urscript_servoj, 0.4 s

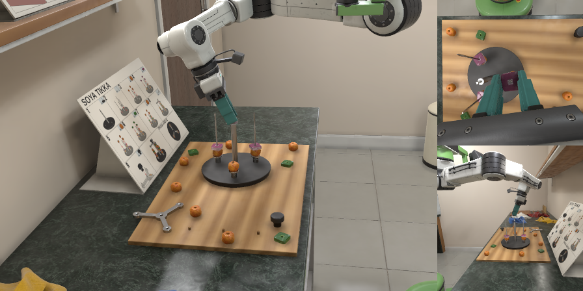R joints 29 93 -101 92 -69 94 -130, 718 133 1024, -39 -8 -92, -19 98 0, 27. Torso joints 457. Base. Camera 475 1346 1494, 20 -89 -41, -98 -20 -6
servoj([0.5136, 1.6216, -1.7577, 1.5999, -1.2110, 1.6458, -2.2729])
rq_move(181)
set_torso([0.457])
set_base([0.000, 0.000, 0.0000])

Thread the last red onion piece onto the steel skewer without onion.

servoj([0.5090, 1.5896, -1.7847, 1.5859, -1.2435, 1.6209, -2.2826])
rq_move(189)
